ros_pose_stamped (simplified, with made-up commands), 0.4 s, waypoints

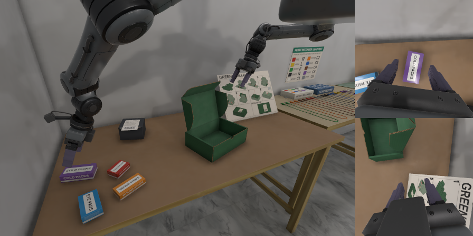R 374 -201 244, 18 37 -91, 98 0 19, 56. L 472 635 96, 20 37 -91, 87 -49 -1, 79. Base. Camera -149 661 461, 71 -57 -41, -64 -77 -1
right_pose: {position: {x: 0.3735, y: -0.2010, z: 0.2444}, orientation: {x: -0.679, y: -0.702, z: -0.201, w: 0.068}}
right_gripper: {position: 0.0556}
left_pose: {position: {x: 0.4721, y: 0.6354, z: 0.0962}, orientation: {x: -0.844, y: -0.491, z: -0.184, w: 0.112}}
left_gripper: {position: 0.0787}
base: {forward: 0.0000, left: 0.0000, turn_left: 0.000}

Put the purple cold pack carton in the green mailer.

right_pose: {position: {x: 0.3735, y: -0.2019, z: 0.2446}, orientation: {x: -0.679, y: -0.703, z: -0.201, w: 0.068}}
left_pose: {position: {x: 0.4765, y: 0.6315, z: 0.0229}, orientation: {x: -0.846, y: -0.488, z: -0.186, w: 0.107}}
base: {forward: 0.0000, left: -0.0001, turn_left: 0.000}
